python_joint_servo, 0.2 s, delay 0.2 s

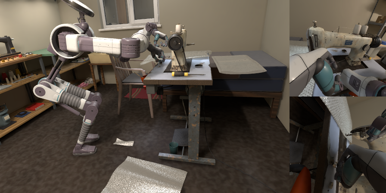R joints 122 32 -89 115 32 -103 36, 777 -96 787, 22 -69 -69, 92 37 -8, 0, tips 25 52 131, 27 68 134, 9 56 79. L joints 91 29 -30 102 73 -79 40, 797 21 889, -25 -60 -76, -93 36 1, 14, tips 24 -34 134, 26 -83 135, 9 -54 93. Torso joints 215. Base. Camera 522 -1602 1132, 6 92 -39, 99 -10 -8
right.servo_j([2.138, 0.555, -1.556, 1.999, 0.550, -1.805, 0.635])
right.gripper.move(0.000)
right.move_thumb(0.025, 0.052, 0.131)
right.move_index(0.027, 0.068, 0.134)
right.move_middle(0.009, 0.056, 0.079)
left.servo_j([1.594, 0.514, -0.525, 1.779, 1.281, -1.379, 0.698])
left.gripper.move(0.014)
left.move_thumb(0.024, -0.034, 0.134)
left.move_index(0.026, -0.083, 0.135)
left.move_middle(0.009, -0.054, 0.093)
torso.move(0.215)
base.move(0.000, 0.000, 0.000)

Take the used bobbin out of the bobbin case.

right.servo_j([2.181, 0.519, -1.662, 2.014, 0.462, -1.831, 0.550])
right.move_thumb(0.028, 0.061, 0.127)
right.move_index(0.030, 0.059, 0.129)
right.move_middle(0.009, 0.056, 0.078)
left.gripper.move(0.013)
left.move_thumb(0.024, -0.035, 0.134)
left.move_middle(0.009, -0.055, 0.093)
